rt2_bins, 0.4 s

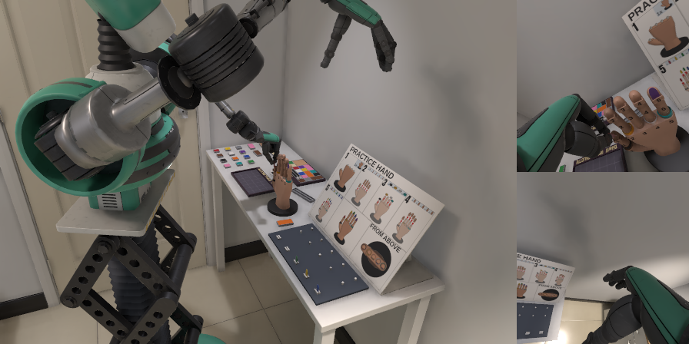R 492 14 630, 0 0 -100, 100 0 0, 96, tips 15 -12 123, 21 106 124, 4 106 125, -13 107 122, -28 104 102. L 335 489 172, 16 11 -98, -81 -56 -19, 0, tips 16 -38 124, 17 -50 125, 6 -45 62, -10 -43 56, -22 -42 51. Base. Camera 336 -772 792, -4 88 -47, 100 5 1

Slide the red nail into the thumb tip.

0 128 128 128 128 128 128 0 128 128 128 128 128 128 128 128 128 128 128 128 128 128 128 129 129 123 128 128 128 255 128 128 128 128 128 128 128 128 128 128 128 128 128 128 128 128 128 128
